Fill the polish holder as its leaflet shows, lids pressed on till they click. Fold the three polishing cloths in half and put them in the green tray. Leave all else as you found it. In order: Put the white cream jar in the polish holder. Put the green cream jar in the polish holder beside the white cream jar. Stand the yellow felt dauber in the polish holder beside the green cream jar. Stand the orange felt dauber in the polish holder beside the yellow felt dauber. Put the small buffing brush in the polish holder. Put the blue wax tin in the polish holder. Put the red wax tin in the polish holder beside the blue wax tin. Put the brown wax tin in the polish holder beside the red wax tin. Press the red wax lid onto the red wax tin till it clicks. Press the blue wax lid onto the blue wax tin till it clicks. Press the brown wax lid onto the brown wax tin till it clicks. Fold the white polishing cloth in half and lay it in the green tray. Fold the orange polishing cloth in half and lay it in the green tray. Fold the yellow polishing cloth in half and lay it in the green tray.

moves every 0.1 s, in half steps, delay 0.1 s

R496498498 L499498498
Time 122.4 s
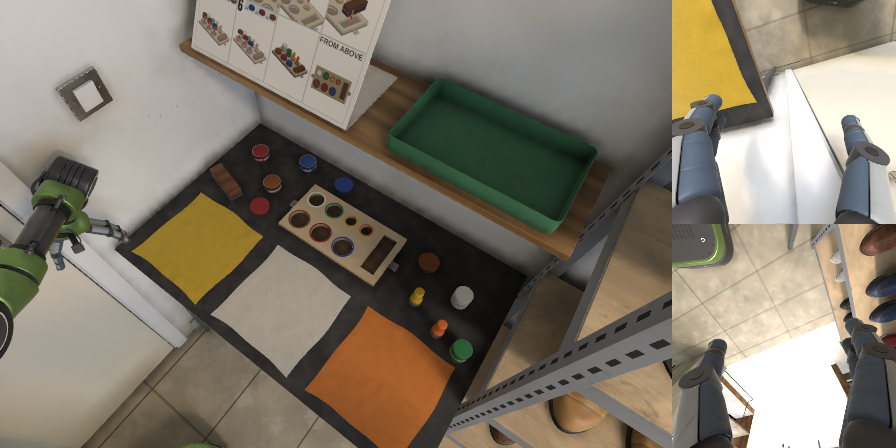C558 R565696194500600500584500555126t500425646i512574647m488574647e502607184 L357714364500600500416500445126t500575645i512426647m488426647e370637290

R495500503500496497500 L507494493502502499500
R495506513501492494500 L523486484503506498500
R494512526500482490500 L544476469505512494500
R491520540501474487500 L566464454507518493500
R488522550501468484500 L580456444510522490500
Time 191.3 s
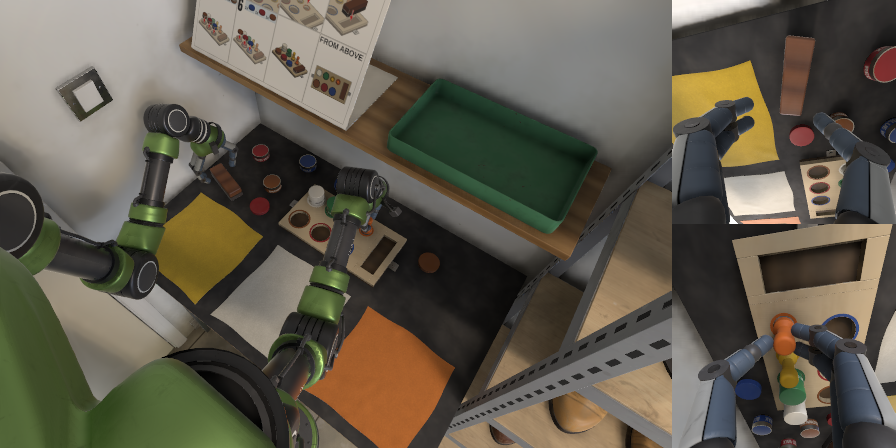C558 R524728395500600499438499421021t500479645i512517646m488517646e489686300 L421718430500600500579500561065t500542645i512459647m488459647e390697341

hold
hold
hold
hold
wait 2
R500488497t500491500i500509500m500509500 L500504500
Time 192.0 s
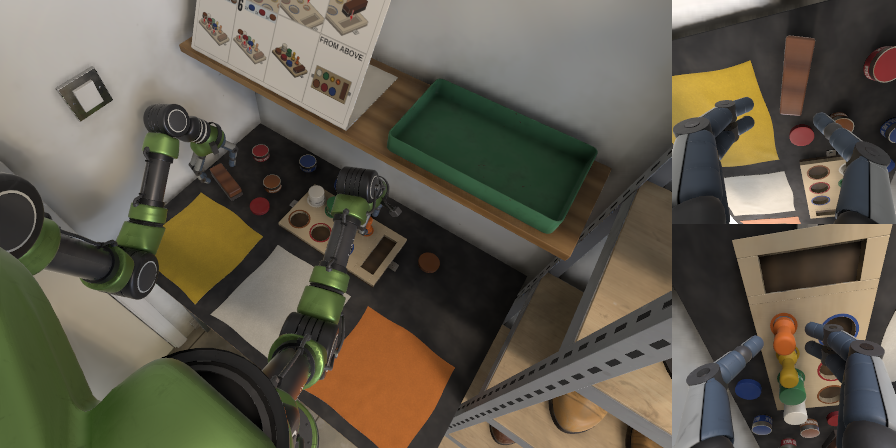C558 R524728395500600499438499421046t500468645i512531646m488531646e489686300 L421718430500600500579500561065t500542645i512459647m488459647e390697341

R500478497t500486500i500514500m500514500 L501510504
R507462493500502500500t500487500 L501520509
R517456486500504500500 L501526512
R543464470500508500500 L502532513
R567482453500512500500 L502534513500500500500
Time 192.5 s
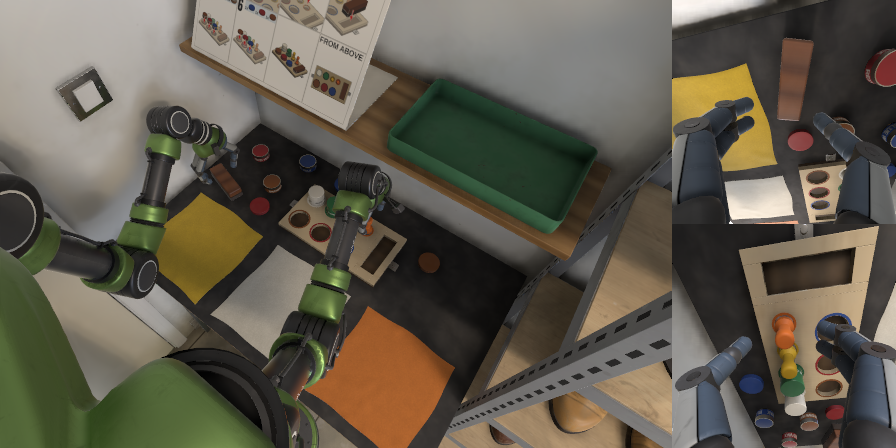C558 R526722394500600499437499422072t500454645i512544646m488544646e489686300 L421722431500600500579500561065t500542645i512459647m488459647e390697341

R587496439500516500500 L502534513
R595502434502518499500 L501534512
R599504431502520499500 L501530509
R600504433502520499500 L501526504
R600504433502518499500 L500524503
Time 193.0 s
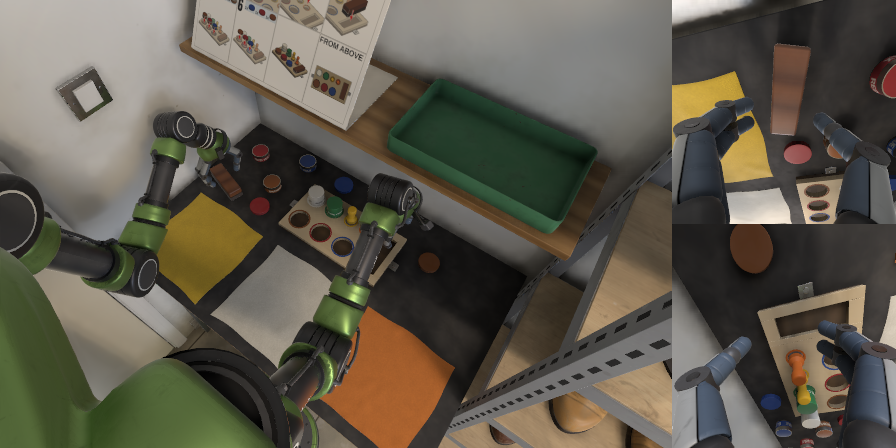C558 R544721382500600500429500430073t500454645i512545646m488544646e494687295 L422729434500600500579500561065t500542645i512459647m488459647e390697342

R597504433500518500500 L500522500
R597506433500518500500 L499522498
R597508433500518500500 L500522497
R594518432500518500500 L499522498
R591526434502518499500 L499522498
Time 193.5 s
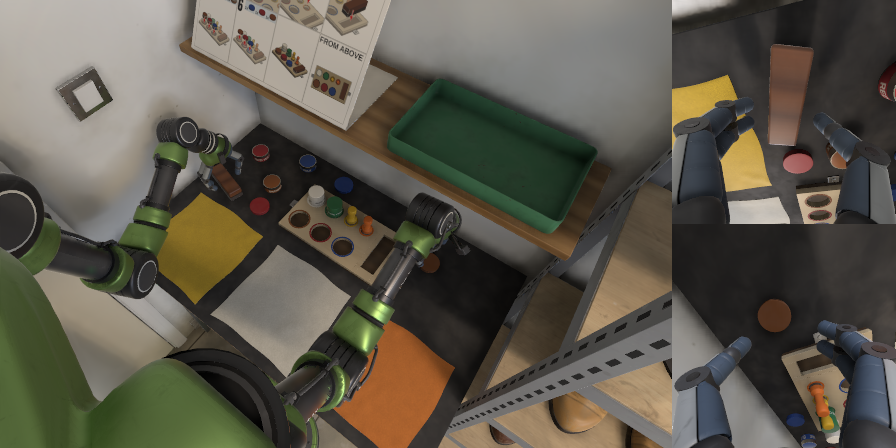C558 R564723369499600500420500440073t500454645i512545646m488544646e500688290 L421734435500600500579500561065t500542645i512459647m488459647e390697341

R575528443500514497500 L499518498
R558526454499510498500 L499514498
R535516470499506498500
L499504498
hold
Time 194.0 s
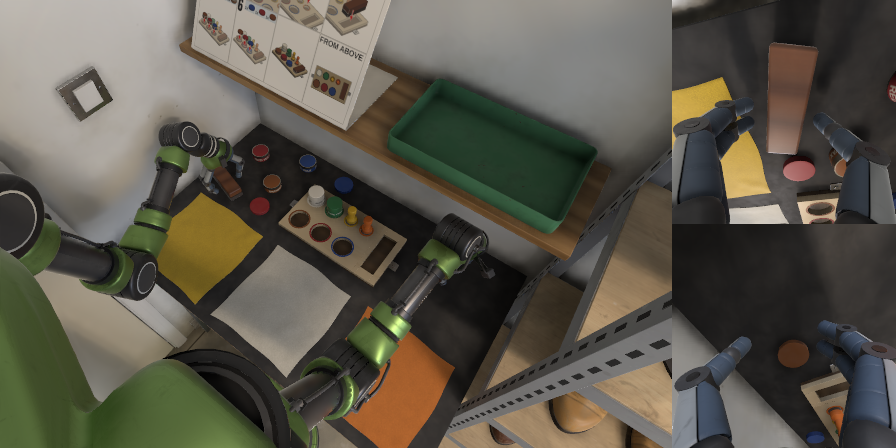C558 R577728359500600500415500447073t500454645i512545646m488544646e505688287 L421737435500600500579500561065t500542645i512459647m488459647e390697341

hold
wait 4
R498498501
hold
hold
hold
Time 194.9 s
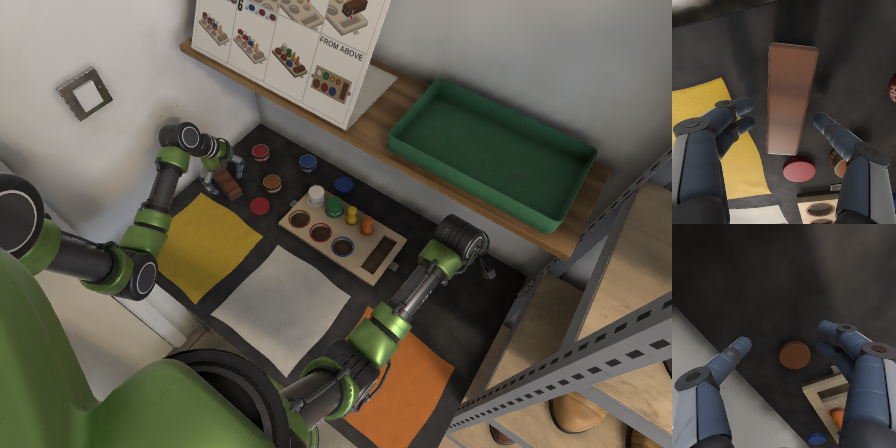C558 R577728359500600500415500447073t500454645i512545646m488544646e505688287 L421737435500600500579500561065t500542645i512459647m488459647e390697340

Lt500496500i500504500m500504500
Lt500495500i500505500m500505500
Lt500495500i500505500m500505500
Lt500495500i500505500m500505500
Lt500495500i500505500m500505500
Lt500495500i500505500m500505500
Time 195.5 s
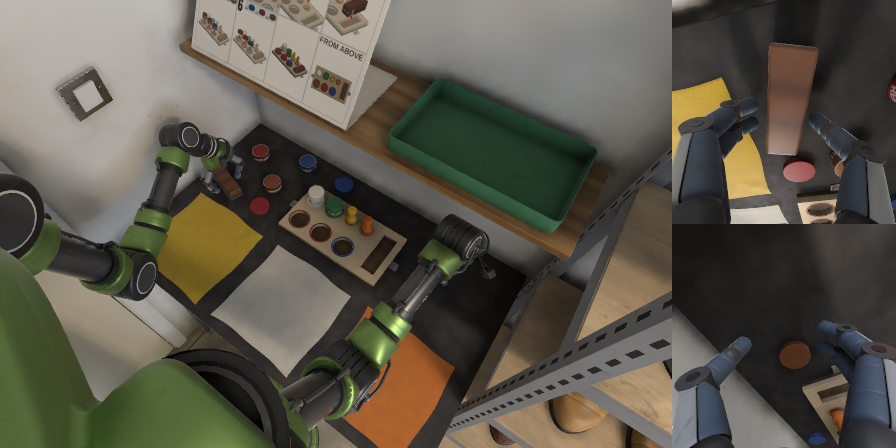C558 R577728359500600500415500447073t500454645i512545646m488544646e505688287 L421737435500600500579500561054t500536645i512465647m488465647e390697340

Lt500495500i500505500m500505500
Lt500495500i500505500m500505500
Lt500495500i500505500m500505500
Lt500495500i500505500m500505500
Lt500501500i500505500m500505500
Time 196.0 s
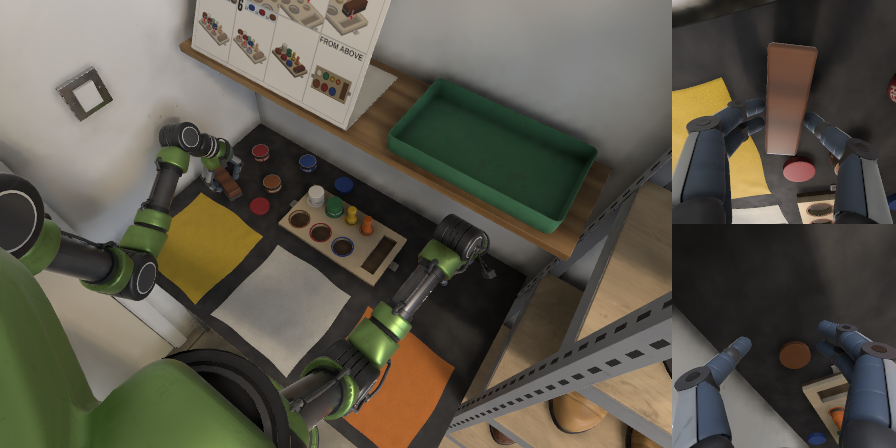C558 R577728359500600500415500447073t500454645i512545646m488544646e505688287 L421737435500600500579500561039t500529645i512472647m488472647e390697340

Li500505500m500505500
Lt500495499i500502499m500502499
R499500498 Lt500487497i500505498m500505498
Lt500481494i500509497m500509497
Li500511497m500512497
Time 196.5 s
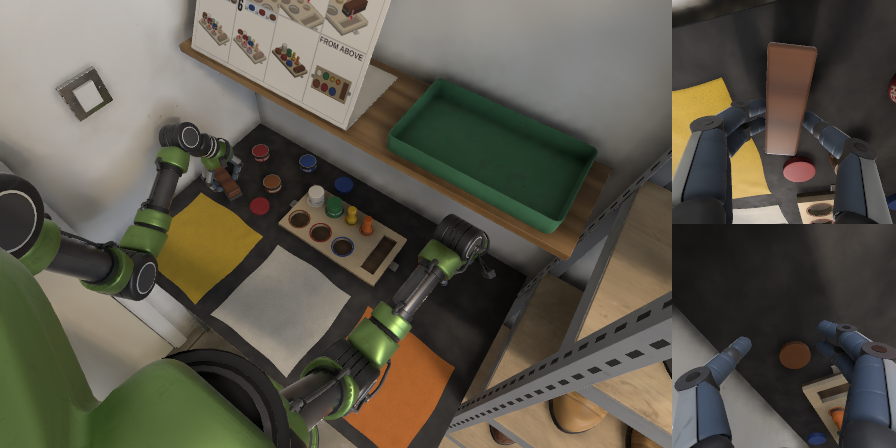C558 R577728359500600500415500447073t500454645i512545646m488544646e505688287 L421738435500600500579500561035t500527645i512474646m488474646e390697340

Li500513496m500513496
Lt500485496
hold
hold
L500486497
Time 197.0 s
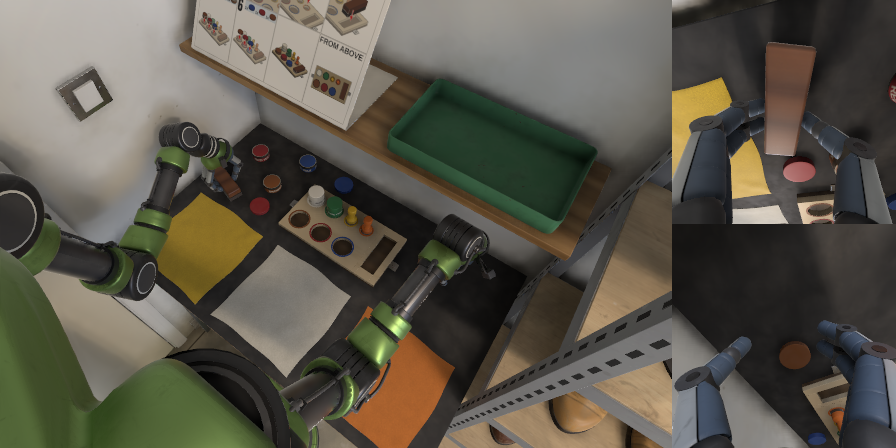C558 R577728359500600500415500447073t500454645i512545646m488544646e505688287 L421738435500600500579500561034t500526645i512474646m488474646e390697340

L502472496
L507454493500502500500
L515444487500508500500
L539450468500516500500
L566464447500524500500
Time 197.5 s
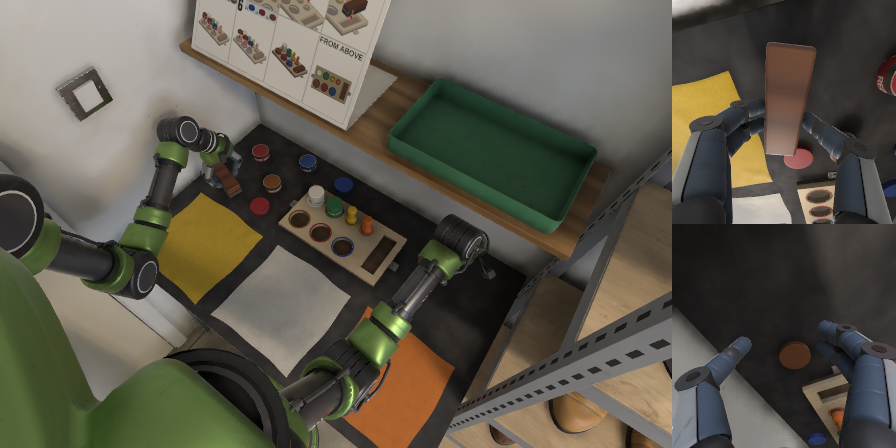C558 R577728359500600500415500447073t500454645i512545646m488544646e505688287 L423731433500600500581500559034t500526645i512474646m488474646e390697341

L586480431500532500500
L594490425500538500500
L596496421500540500500
L596498421500540500500
L596500421499540498500
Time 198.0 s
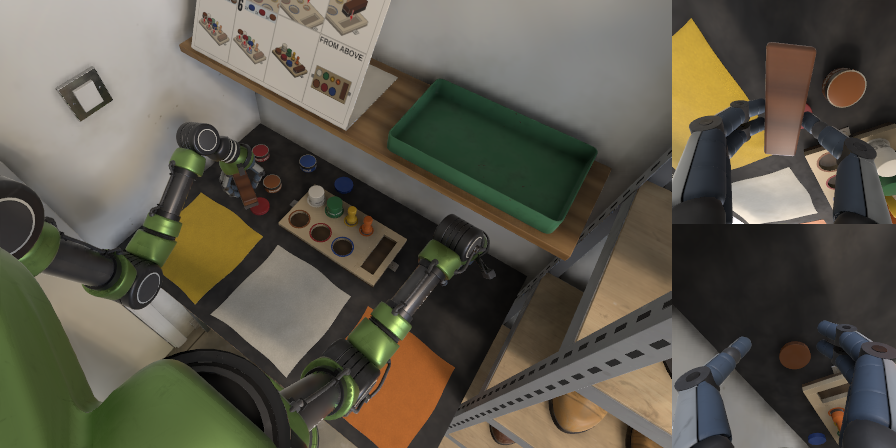C558 R577728359500600500415500447073t500454645i512545646m488544646e505688287 L441727420500600501592500538034t500526645i512474646m488474646e393698337

L597500423499540498500
L599500421499540498500
L597498423499540498500
L597498423499538498500
L599498426499538498500
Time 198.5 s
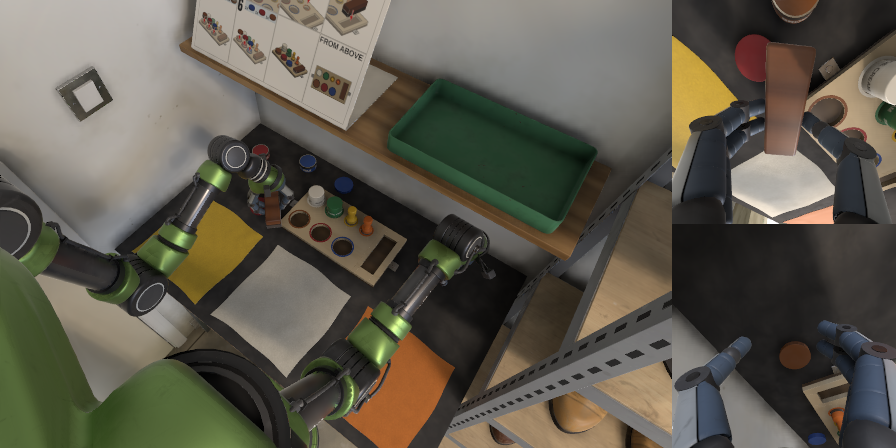C558 R577728359500600500415500447073t500454645i512545646m488544646e505688287 L461728404500600500599500511034t500526645i512474646m488474646e396698334

L601500428500538500500
L603500431500538500500
L603500431500536500500
L603498431499536498500
L603498431499536498500
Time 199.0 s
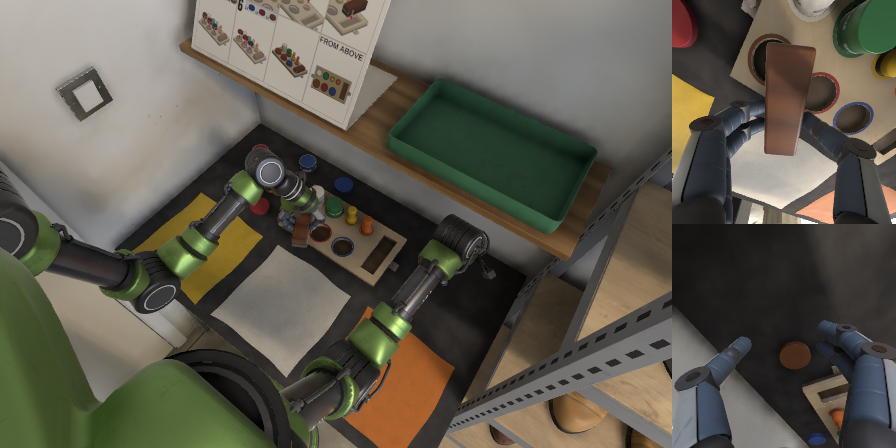C558 R577728359500600500415500447073t500454645i512545646m488544646e505688287 L482728390499600500599501484034t500526645i512474646m488474646e403696336

L603498431499536498500
L603498431499536498500
L603498431499536498500
L604498432499534498500
L605498437499534498500
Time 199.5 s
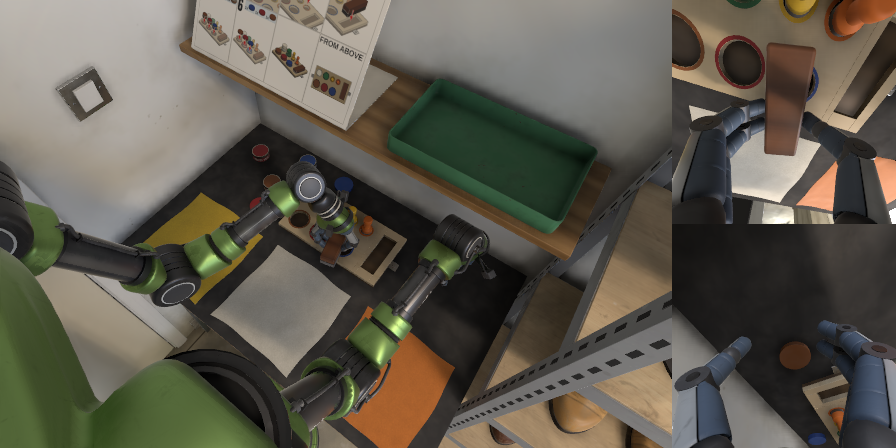C558 R577728359500600500415500447073t500454645i512545646m488544646e505688287 L504728376499600500591501460034t500526645i512474646m488474646e415693338

L606500460499530498500
L607502486500526497500
L597506517502520499500
L582510533
L552512529499508498500
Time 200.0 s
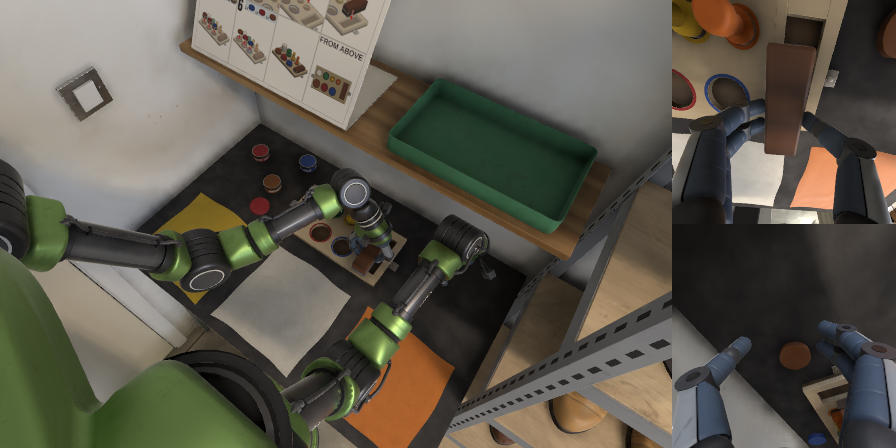C558 R578728359500600500415500447073t500454645i512545646m488544646e505688287 L526729371499600500582501443034t500526645i512474646m488474646e432684342

L524512517
L506508505
R496496498 L498504501502500499500
hold
hold
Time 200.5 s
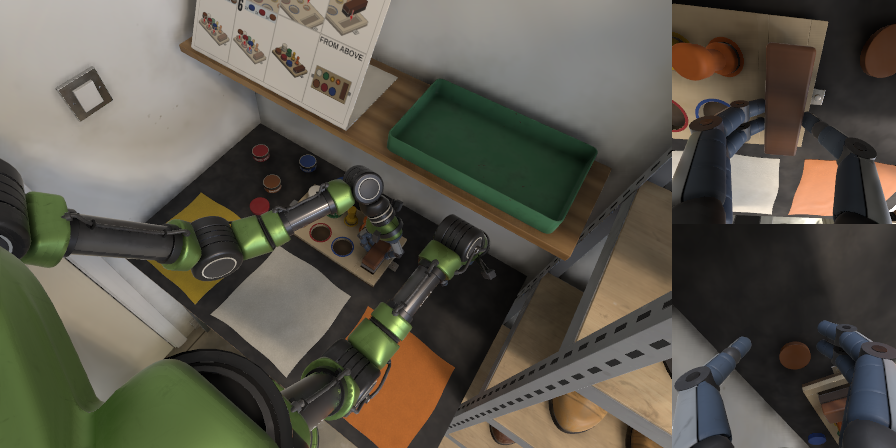C558 R577728359500600500415500447073t500454645i512545646m488544646e505688287 L531731374500600500581500441034t500526645i512474646m488474646e439678346

hold
hold
hold
L497496500
hold
L497496502
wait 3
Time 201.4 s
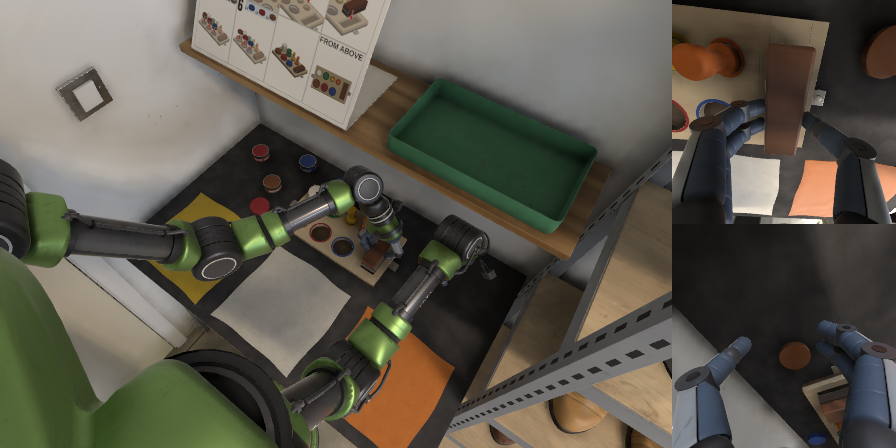C558 R577728359500600500415500447073t500454645i512545646m488544646e505688287 L531731375500600500581500441034t500526645i512474646m488474646e439678346

L497500500
L497504500500498500500
hold
L497506500
L497506500
L497508500
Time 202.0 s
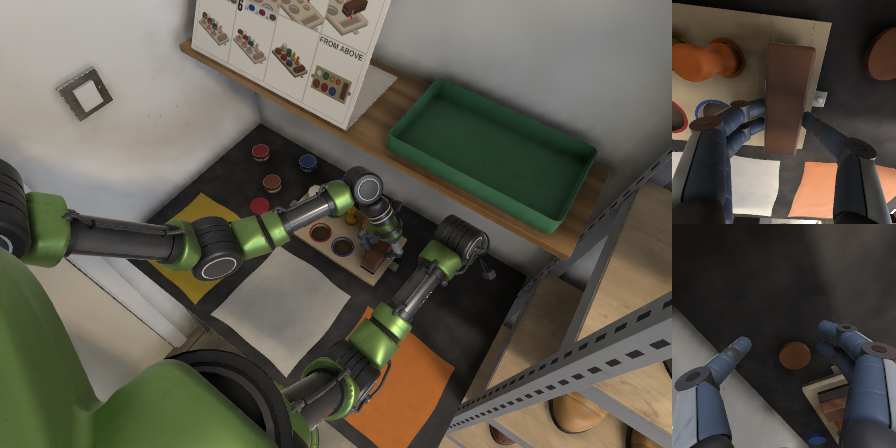C558 R577728359500600500415500447073t500454645i512545646m488544646e505688287 L530732375500600500581500442034t500526645i512474646m488474646e439678346

L497508500
L497510500
L497510500
L497510500
L497508500
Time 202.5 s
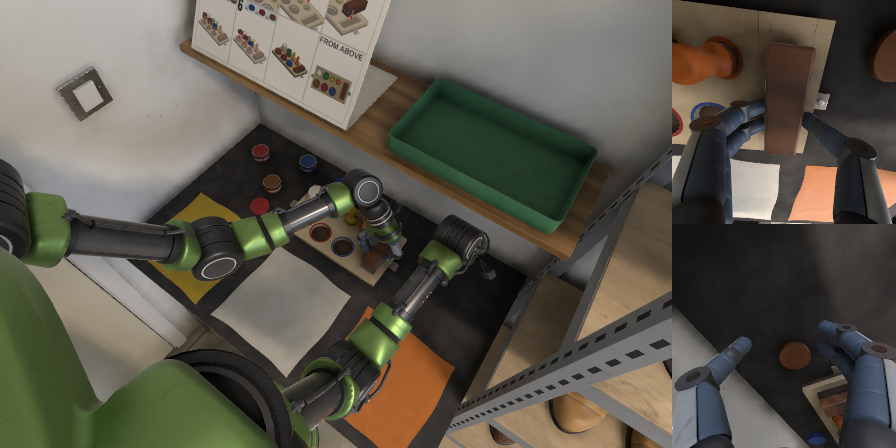C558 R577728359500600500415500447073t500454645i512545646m488544646e505688287 L530735375500600500581500442034t500526645i512474646m488474646e439678346

L497506500
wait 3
Lt500492498i500506499m500506499
Lt500500501i500500501m500500501
Lt500502500i500499500m500499500
Lt500503500i500498500m500498500
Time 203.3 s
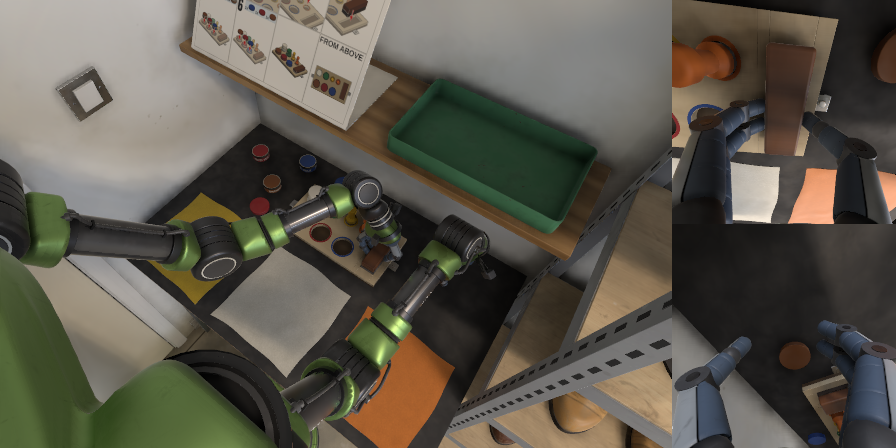C558 R577728359500600500415500447073t500454645i512545646m488544646e505688287 L530736375500600500581500442037t500527645i512473647m488473647e439678346

Lt500503499i500496499m500496499
Lt500506500i500494500m500494500
hold
hold
Lt500502500i500498500
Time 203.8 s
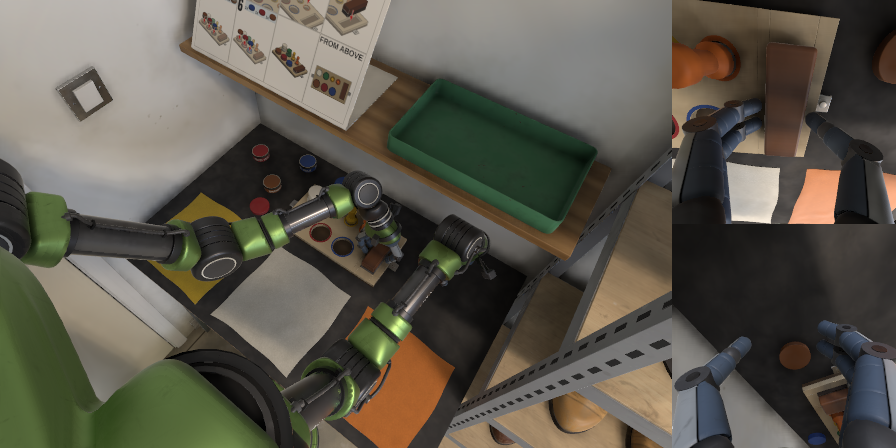C558 R577728359500600500415500447073t500454645i512545646m488544646e505688287 L530736375500600500581500442049t500534645i512467646m488467646e439678346

Lm500499500
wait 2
L497488500t500505500i500496500m500495500
L496478498t500508500i500492500m500492500
L493464497500498500500
L483456500500494500500
L454458515500486500500
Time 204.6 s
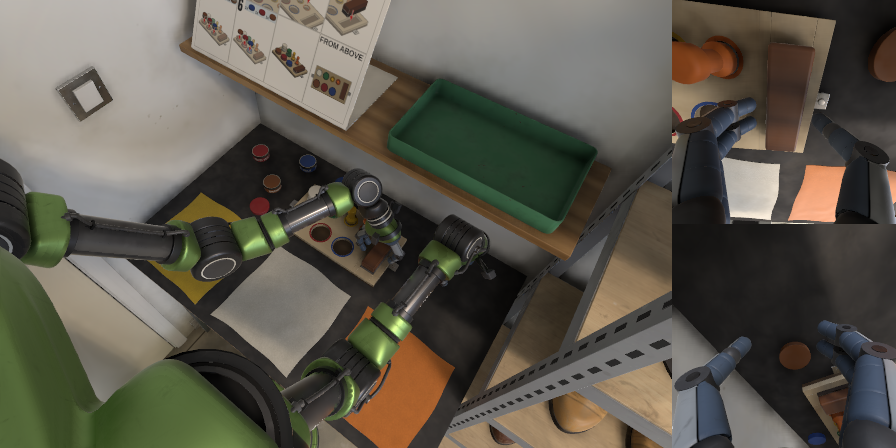C558 R577728359500600500415500447073t500454645i512545646m488544646e505688287 L530733375500600500581500442063t500541645i512460646m488460646e438679346

L424468531500478500500
L399480544500472500500
L389486550500468500500
L385490551500464500500
L387492552500464500500
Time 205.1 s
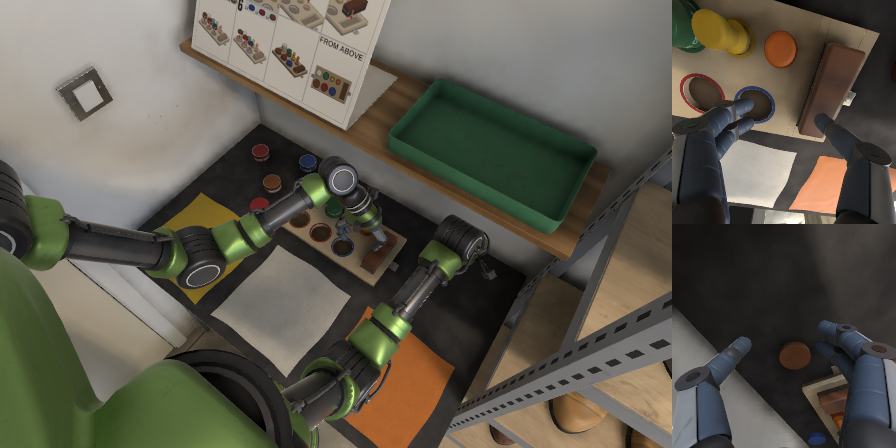C558 R577728359500600500415500447073t500454645i512545646m488544646e505688287 L516727381500600500589500455066t500542645i512459646m488459646e427686344

L388494553500464500500
L392494558500464500500
L401496571500464500500
L416500585501464502500
L429502598501466502500
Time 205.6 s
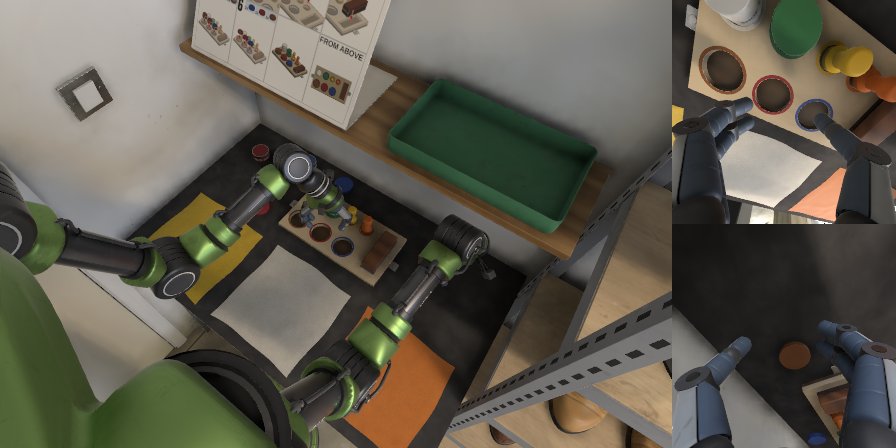C558 R577728359500600500415500447073t500454645i512545646m488544646e505688287 L494726393501600500598499479066t500542645i512459646m488459646e413693342

L437504605500468503500
L442504609500468500500
L443502610500468500500
L443502610500468500500
L444502609501468502500
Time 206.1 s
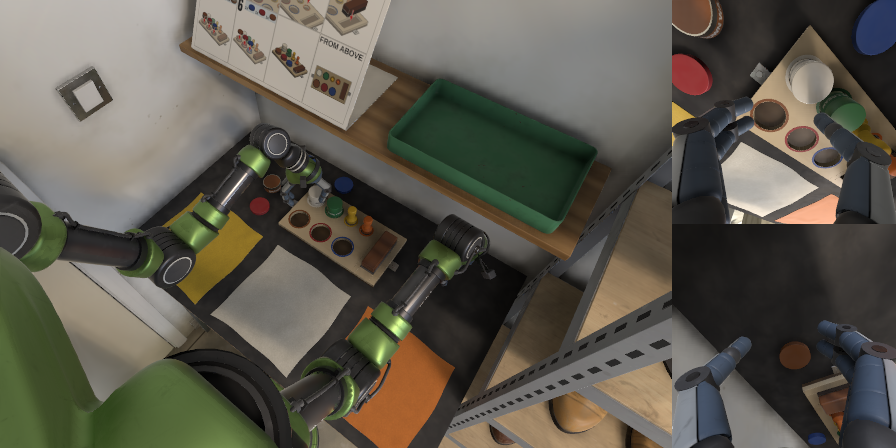C558 R577728359500600500415500447073t500454645i512545646m488544646e505688287 L481727414500600499600500503066t500542645i512459646m488459646e410691349

L453504608503472500500
L468508605503476500500
L488510598502480499500
L508510589502484499500
L521512583503488498500
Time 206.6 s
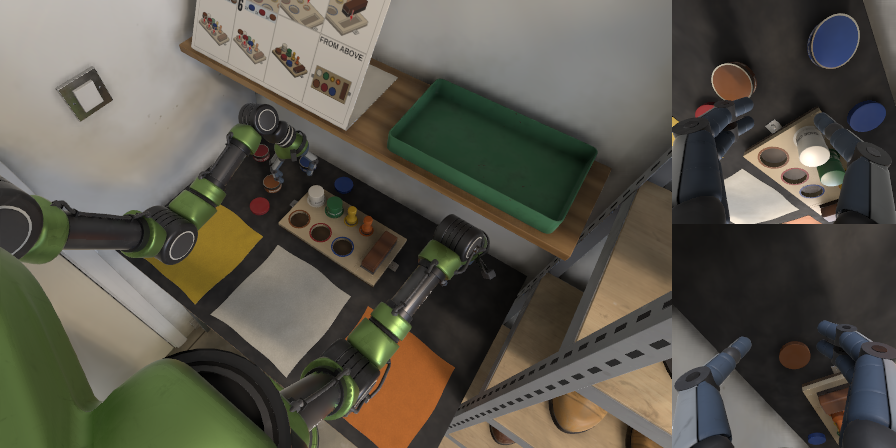C558 R577728359500600500415500447073t500454645i512545646m488544646e505688287 L473729437500600500598500522066t500543645i512459646m488459646e411686360

L529512577504490499500
L528510565
L523508550503496498500
L513504530502498499500
L506500513502498499500
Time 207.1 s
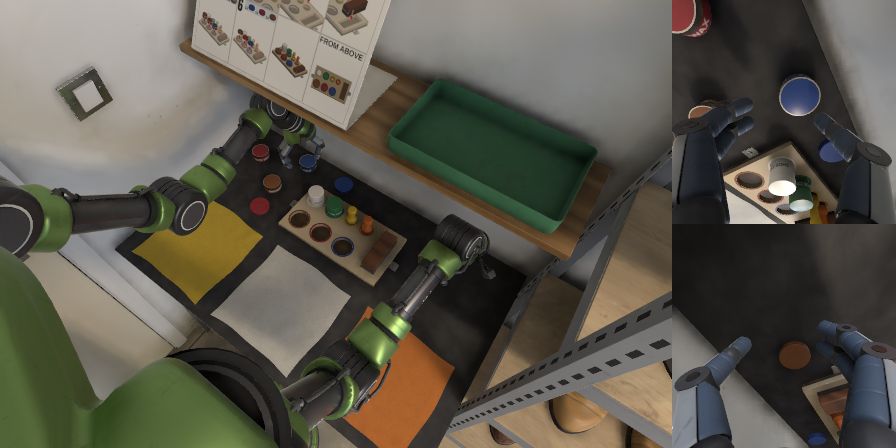C558 R577728359500600500415500447073t500454645i512545646m488544646e505688287 L478731452501600501596499528066t500543645i512459646m488459646e417677372

L502498503
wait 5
L500498497
hold
hold
L502500499
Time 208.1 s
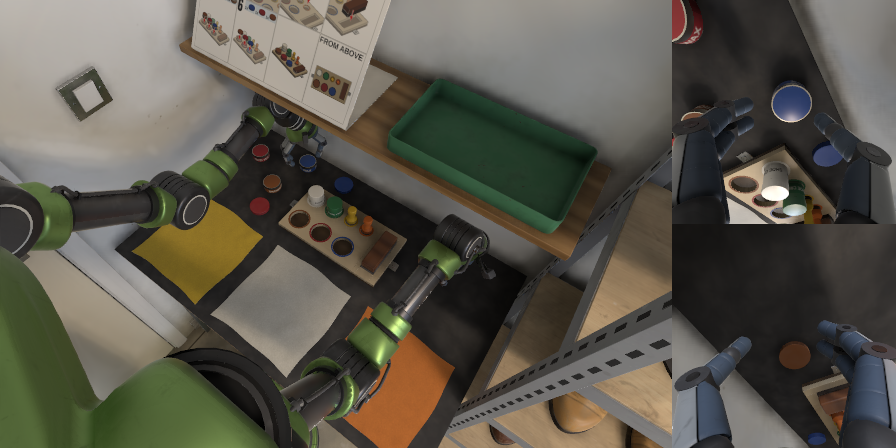C558 R577728359500600500415500447073t500454645i512545646m488544646e505688287 L479732454501600501596499529066t500543645i512459646m488459646e417675373

L506504501
L509508503
L511512505
L511516505
L507520503
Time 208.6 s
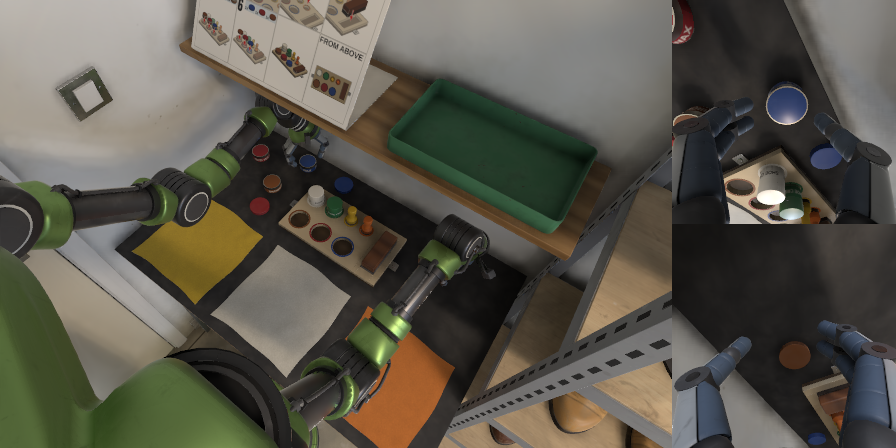C558 R577728359500600500415500447073t500454645i512545646m488544646e505688287 L481734455501600501596499529066t500543645i512459646m488459646e418674374

L503522500
L502522499
L500520500
L500514500
L499508498
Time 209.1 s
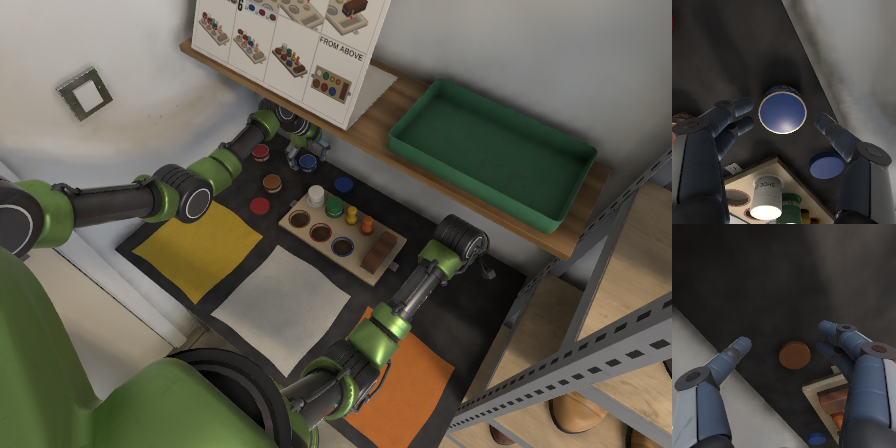C558 R577728359500600500415500447073t500454645i512545646m488544646e505688287 L482738455501600501596499529066t500543645i512459646m488459646e420673375

L499502498
hold
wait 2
Lt500495500i500505500m500505500
hold
Lt500495500i500505500m500505500
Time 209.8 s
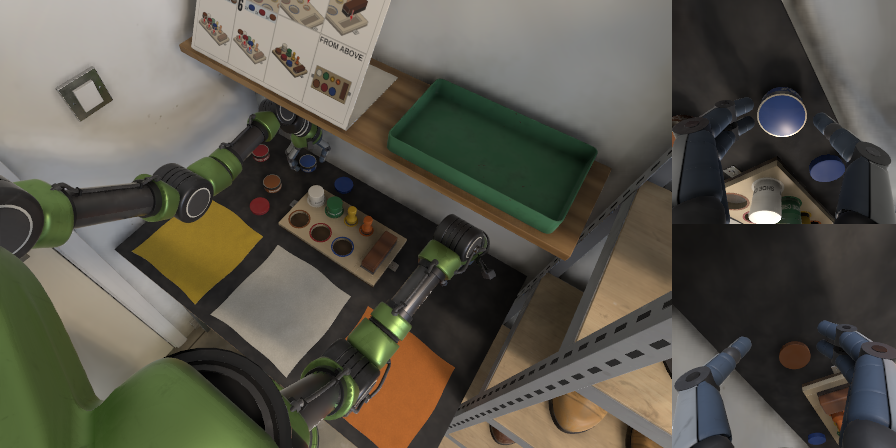C558 R577728359500600500415500447073t500454645i512545646m488544646e505688287 L482739455501600501596499529063t500541645i512460646m488461646e420672376

Lt500495500i500505500m500505500
Lt500495500i500505500m500505500
Lt500495500i500505500m500505500
Lt500495500i500505500m500505500
Lt500495500i500505500m500505500
